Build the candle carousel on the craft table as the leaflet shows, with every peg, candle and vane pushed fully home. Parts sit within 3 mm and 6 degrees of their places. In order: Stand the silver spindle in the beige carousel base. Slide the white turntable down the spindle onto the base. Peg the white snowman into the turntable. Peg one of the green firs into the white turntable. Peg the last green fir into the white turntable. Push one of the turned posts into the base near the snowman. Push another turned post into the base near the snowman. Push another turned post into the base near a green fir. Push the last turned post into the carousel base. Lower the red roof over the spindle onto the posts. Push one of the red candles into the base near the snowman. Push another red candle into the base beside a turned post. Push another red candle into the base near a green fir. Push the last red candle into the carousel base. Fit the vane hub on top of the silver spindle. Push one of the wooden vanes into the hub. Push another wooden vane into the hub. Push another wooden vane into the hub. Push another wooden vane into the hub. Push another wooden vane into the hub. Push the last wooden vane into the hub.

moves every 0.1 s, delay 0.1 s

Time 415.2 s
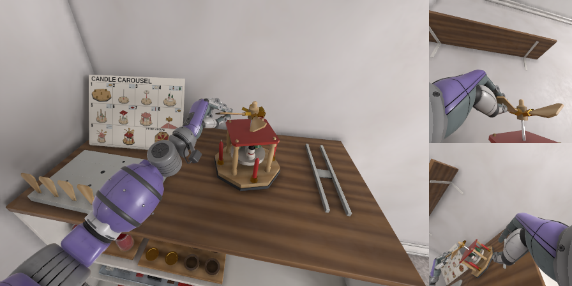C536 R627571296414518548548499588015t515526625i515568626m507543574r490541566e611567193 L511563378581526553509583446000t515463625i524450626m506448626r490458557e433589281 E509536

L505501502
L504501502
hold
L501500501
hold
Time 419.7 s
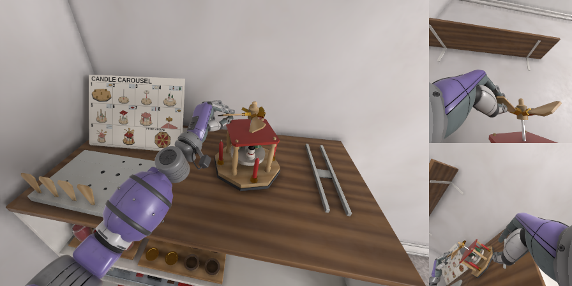C536 R627571296414518548548499588015t515526625i515568626m507543574r490541566e611568193 L513564378577523560515584448000t515464625i524449626m507448626r490458557e438593278 E509536

hold
L501500500
hold
hold
L503500495500494500500e503504495
L507500490500486500500e507508491
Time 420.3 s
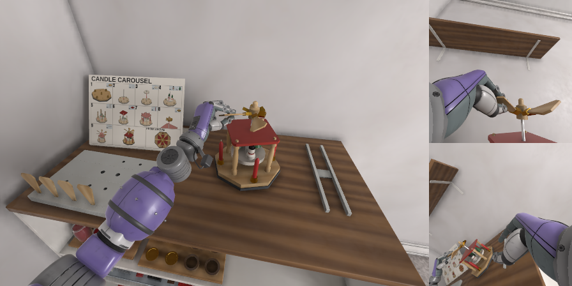C536 R627571296414518548548499588015t515526625i515568626m507543574r490541566e611567193 L513564377575523562516585449000t515464625i524449626m507448626r490458557e440594278 E509536

L515501483500477500500e522513487
L521501479500469500500e536512488
L526500479500464500500e549505494
L528500482500463500500e557494504
L530500486500464500500e561483514
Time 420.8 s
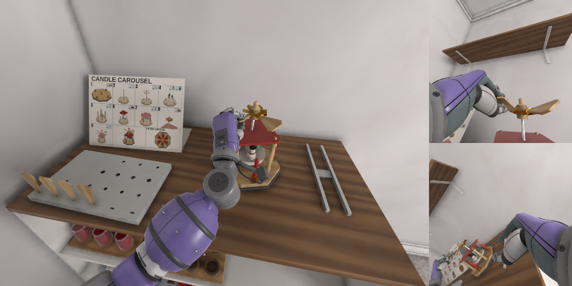C536 R627571296414518548548499588015t515526625i515568626m507543574r490541566e611568193 L521564370537523590538584462000t515464625i524449626m507448626r490458557e453598274 E509536

L529499489500467500500e561473519
L523499493500474500500t502490497m499505497e550471516
L515498497500483501500e534476512
L507499499500492501500e518486506
L502499500500497500500e506495502
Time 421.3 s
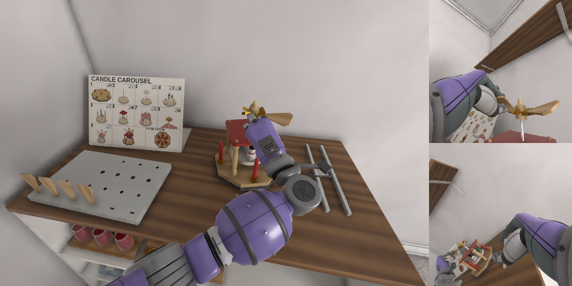C536 R627571296414518548548499588015t515526625i515568626m507543574r490541566e611567193 L530564366493523597551585484000t515464625i524449626m506448625r490458557e479586280 E509536

hold
hold
L501500500
hold
L500500500t501492498i499503499m500504498
Lt500497499i500501499m500501499
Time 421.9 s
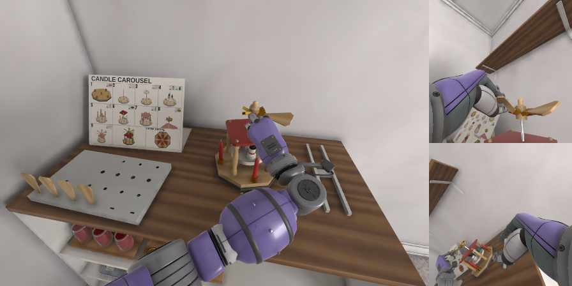C536 R627571296414518548548499588015t515526625i515568626m507543574r490541566e611567193 L531564366491523597551584485000t515464625i524449626m506448625r490458557e481585281 E509536

L500500500500500499500t500501500i500499500m500499500e498498503
Lt500501500i500498500m500499500e498497504
Lt501501500i501495502m500498500
Lt501501500i500495501m500497500
Lt501505499i501490500m500493500r500501501
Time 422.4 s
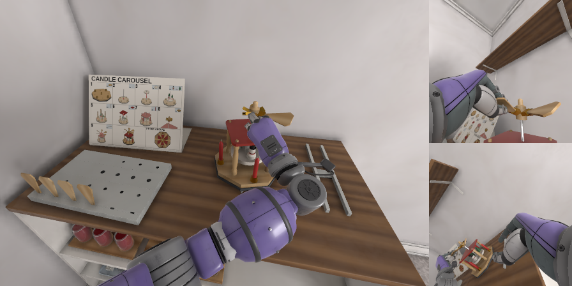C536 R627571296414518548548499588015t515526625i515568626m507543574r490541566e611567193 L531564366492523597552584485003t515466625i524450626m506447625r490458557e481584282 E509536

Lt500509499i500484500m500489500r500501505
Lt500509499i500484499m500488500r500501505
Lt499505500i500490499r500501506
Lt500501500r500501505
hold
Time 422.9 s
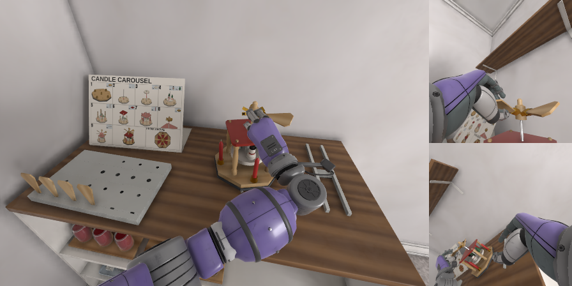C536 R627571296414518548548499588015t515526625i515568626m507543574r490541566e611567193 L531564366492523597552584485028t515476624i524432625m506433625r490459562e481584282 E509536

L502499498t500499500
L507495493e502496503
L512490486e502493506
L513485481e502490508
L506479478500502500500e491490513
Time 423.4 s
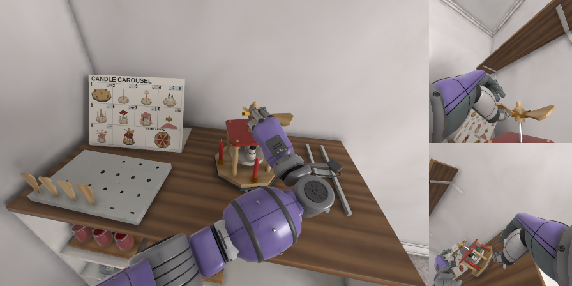C536 R627571296414518548548499588015t515526625i515568626m507543574r490541566e611567193 L534561362492523597552584485028t515475624i524432625m506432625r490460566e482583283 E509536

L486470476502507501500e465495521
L466467477504512502500e442505518
L449470480505516503500e423509512
L440475484505518505500t500496500i500503500m500504500e409504505
L436481487505520507500i500504500e397494496
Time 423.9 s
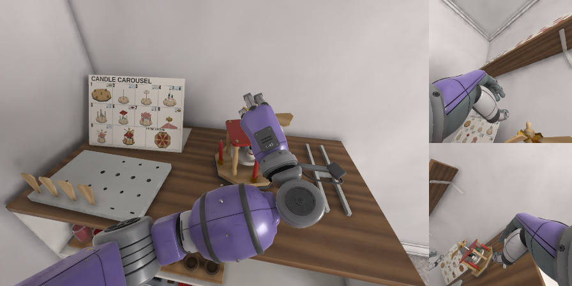C536 R627571296414518548548499588015t515526625i515568626m507543574r490541566e611567193 L520546350510518598545587479028t515475624i524432625m506432625r490460566e449582292 E509536

L434487489504522509500t500496500e390486481
L431493491502523511500t500496499m500502499e387481460
L434498493500523513500t499500500m500501500e396471444
L440501494498522515500t500499500m500501500e408452441
L447504495495519516500t501495499i499502499m500503499r500500498e426432447
